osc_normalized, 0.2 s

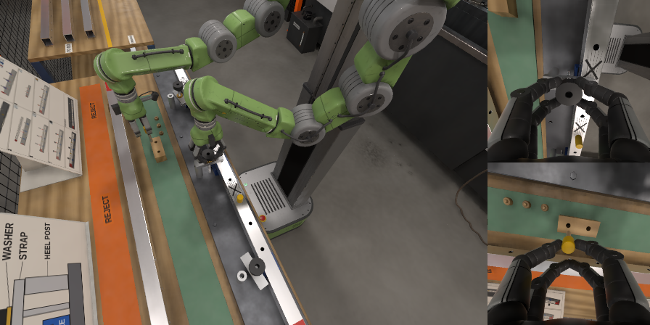R 618 -133 103, 0 0 -100, -18 98 0, 14, tips 19 -15 146, 18 15 146, -18 6 146, -18 -4 146. L 435 56 112, 0 0 -100, -100 -6 0, 20, tips 20 18 145, 18 -18 146, -18 -19 146, -18 19 146. Base. Camera 560 504 752, -29 -48 -83, -91 41 8

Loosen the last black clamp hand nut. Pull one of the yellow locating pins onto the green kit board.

[0.000, 0.000, 0.000, 0.000, 0.000, 0.000, 1.00, 0.000, 0.000, 0.000, 0.000, 0.000, 0.000, 0.000, 0.000, 0.000, 0.000, 0.000, 0.000, 0.004, 0.005, -0.004, 0.000, 0.000, 0.000, 0.67, -0.003, 0.008, -0.003, 0.000, -0.010, -0.001, 0.000, -0.011, -0.001, 0.000, 0.009, -0.004, 0.000, 0.000, 0.000]
